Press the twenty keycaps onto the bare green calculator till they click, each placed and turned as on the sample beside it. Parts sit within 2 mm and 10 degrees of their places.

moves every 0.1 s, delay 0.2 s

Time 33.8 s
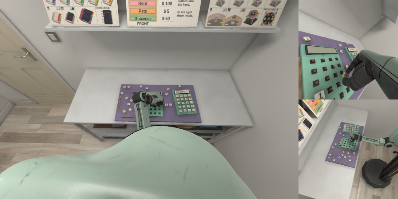C558 R515704365515599494582491556007t520537649i521573650m508553576r486552567e500662264

R507501497499519500500
R506502497499519500500t501513497i502489497
R505504497499518500500t501514496i502487496
R504506498500518500500t501515496
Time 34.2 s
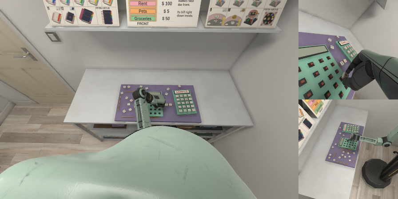C558 R519705362513599490594491534007t520538649i521573650m508553576r486552567e499660271

R503505499500518500500i502486496
R502504500499517500500
R501502500499510500500
hold
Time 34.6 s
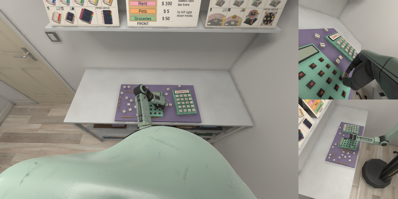C558 R521707361509599487600491503007t520538649i521573650m508553576r486552567e498658279

Rt502512496i502488496
R500499500500500500500t501507498i501493498m500501499
R500500500t501505498i501495498m500501500r500500501
R500505500500499500500m500500501
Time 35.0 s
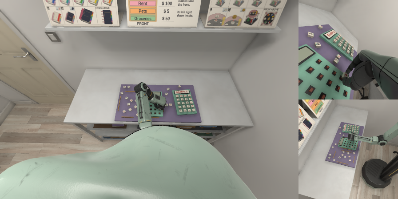C558 R521708361508599485599491494007t520538649i521574650m508553576r486552567e498657282

R499508500t501506498i501494498
R499509500501499500500
R500507500t500505499i500495499
Rt500502500i500498500
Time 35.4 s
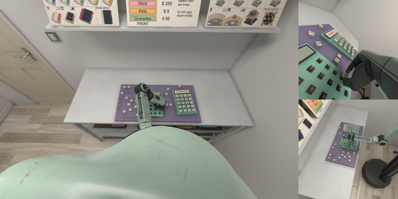C558 R521709361508599485599491495008t520537648i521574650m508554577r486552568e498657282

Rt500499500i500501500
hold
R499499501t500499500i500501500
R498498500t500499500i500501500
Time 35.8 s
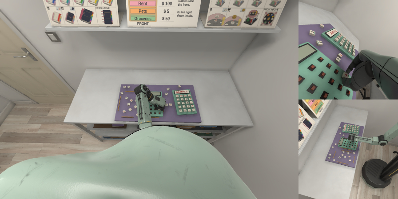C558 R521711361508599486600491495008t520537648i521575650m508554577r486552568e498657281

R499496500t500497500i499503500
R501491500t500495500i499506500m500500502r500499503
R505487500t500495500m500499506r500499506
R514492498m500499505r500499506
